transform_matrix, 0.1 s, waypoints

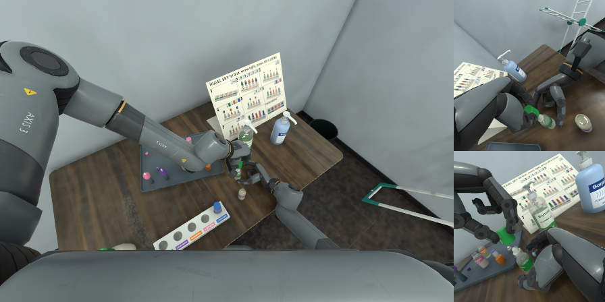R 453 -57 38, 8 91 -40, 100 -9 0, 53, tips 16 12 123, 27 82 124, 6 82 124, -13 40 67. L 451 -50 128, -1 1 -100, -63 77 1, 14, tips 17 -33 123, 25 -62 124, 6 -65 124, -14 -43 57. Base. Head 0 57. Camera 120 -1 727, 55 0 -84, 0 -100 0
right matrix: 0.031 0.996 0.081 0.453 0.398 -0.087 0.913 -0.057 0.917 0.004 -0.399 0.038; gripper: 0.053; thumb: 0.016 0.012 0.123; index: 0.027 0.082 0.124; middle: 0.006 0.082 0.124; ring: -0.013 0.040 0.067
left matrix: -0.774 -0.634 -0.006 0.451 -0.634 0.774 0.006 -0.050 0.001 0.008 -1.000 0.128; gripper: 0.014; thumb: 0.017 -0.033 0.123; index: 0.025 -0.062 0.124; middle: 0.006 -0.065 0.124; ring: -0.014 -0.043 0.057
base: 0.000 0.000 0.000
head: -0.002 0.994

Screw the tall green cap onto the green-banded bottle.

right matrix: 0.032 0.996 0.083 0.453 0.402 -0.089 0.911 -0.057 0.915 0.004 -0.403 0.039; thumb: 0.017 0.012 0.123
left matrix: -0.768 -0.640 -0.005 0.451 -0.640 0.768 0.006 -0.050 0.000 0.008 -1.000 0.118; gripper: 0.000; thumb: 0.021 -0.056 0.114; index: 0.024 -0.050 0.120; middle: 0.006 -0.051 0.118; ring: -0.013 -0.042 0.057
head: -0.014 0.982
